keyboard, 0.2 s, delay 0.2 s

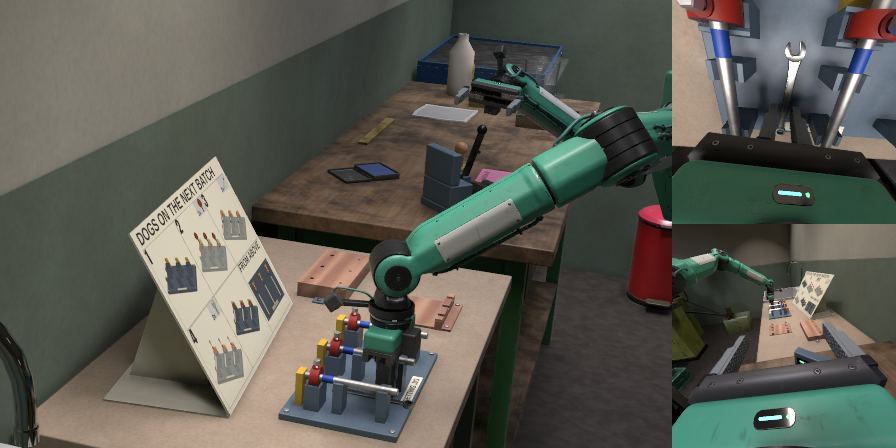R 363 516 2363, -39 7 -92, -92 -7 39, 110. L 122 785 1479, 1 100 0, 37 0 93, 19. Base. Camera 812, 2 33 94, 100 -6 0

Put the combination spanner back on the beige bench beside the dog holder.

-
